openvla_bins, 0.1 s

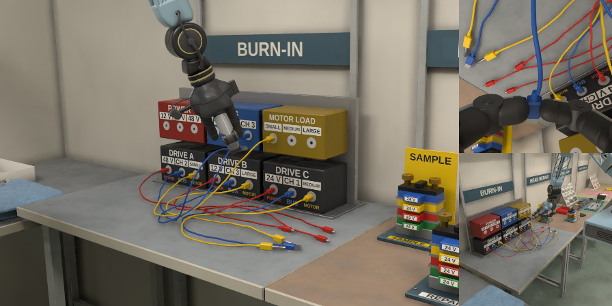R 11 -10 1404, 39 86 32, -15 -29 95, 8, tips 0 -18 157, 30 124 158, 0 14 159, -30 105 172. Camera 1330, -3 -98 -20

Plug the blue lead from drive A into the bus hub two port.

124 120 145 127 115 125 0 128 128 128 128 128 128 128 128 128 128 128 128
